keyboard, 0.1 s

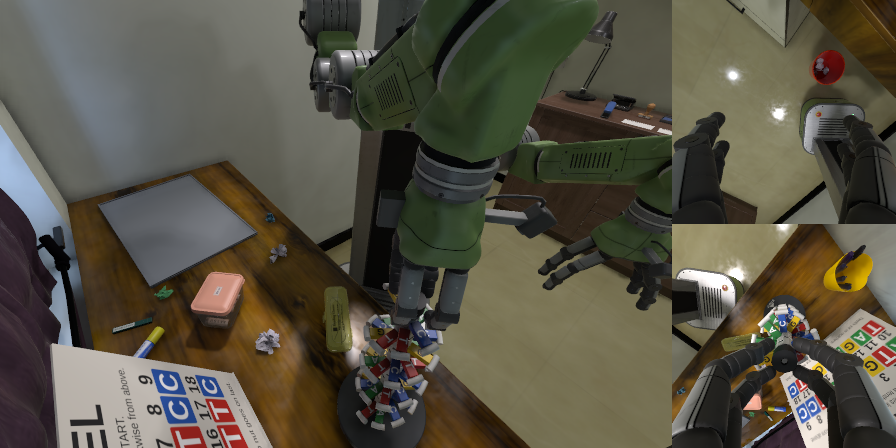R 95 276 214, 0 100 0, -11 0 -99, 19, tips 18 -17 147, 18 18 147, -18 17 147, -18 -17 147. L 480 423 365, 0 100 0, -96 0 27, 126, tips 18 74 147, 18 -74 147, -18 -74 147, -18 74 147. Base. Camera 579, 2 63 78, 100 -3 0

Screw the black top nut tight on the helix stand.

R> q12
